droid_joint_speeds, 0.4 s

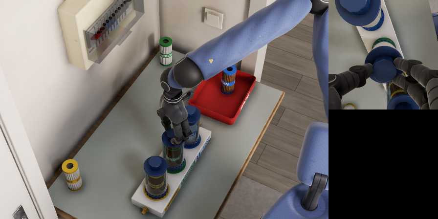R joints 141 13 -114 117 -56 39 13, 573 75 1089, 0 0 -100, -100 -5 0, 32, tips 0 -27 176, 15 27 178, -15 27 177. Torso joints 560. Camera -287 648 2472, 54 -34 -77, -55 -84 -1

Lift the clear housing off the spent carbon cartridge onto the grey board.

[0.14, -0.06, -0.17, 0.03, 0.25, 0.02, -1.75, 0.89, 0.000, 0.000, 0.000, 0.000, 0.000, 0.000, 0.000, 0.000, 0.000, 0.004]
